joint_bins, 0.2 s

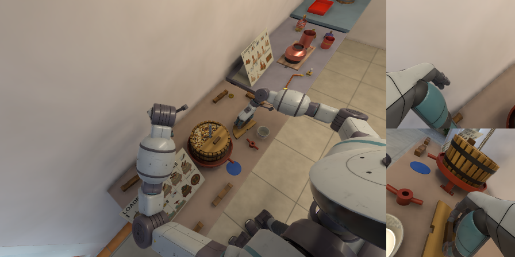R joints 38 58 -28 92 94 -68 -71, 591 -396 38, 0 1 -100, 21 98 1, 37, tips 19 26 153, 31 92 155, 6 76 151. L joints 72 26 -36 110 30 -103 42, 752 104 362, 0 0 -100, -100 0 0, 119, tips 22 14 152, 30 -130 154, 6 -130 154. Torso joints 492. Base. Camera 244 264 1104, 44 -30 -85, -64 -77 -6

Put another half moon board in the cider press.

128 128 128 128 128 128 128 47 128 128 128 128 128 128 128 128 128 128 128 128 128 128 128 128 255 128 128 128 128 128 128 128 128 128 128 128 128 128
